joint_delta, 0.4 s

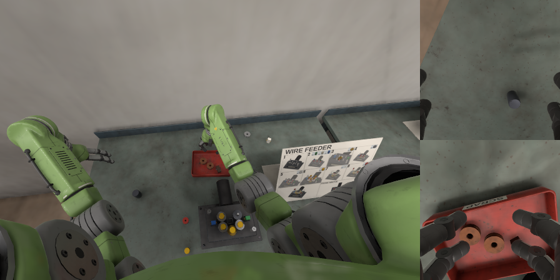R joints -16 -2 46 58 135 127 -99, 507 -77 89, 0 1 -100, -35 -94 -1, 46, tips 18 -31 147, 18 31 147, -18 32 147, -18 -31 147. L joints 34 -19 81 51 120 148 -155, 418 424 205, 0 0 -100, 49 -87 0, 126, tips 18 74 147, 18 -74 147, -18 -74 147, -18 74 147. Torso joints 843. Base. Head -8 58. Camera 101 -8 825, 52 -8 -85, -14 -99 0

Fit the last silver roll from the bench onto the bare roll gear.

R577527485492494505569499t500500500i500500500m500500500r500500500 L500499501501500500500500 E499499
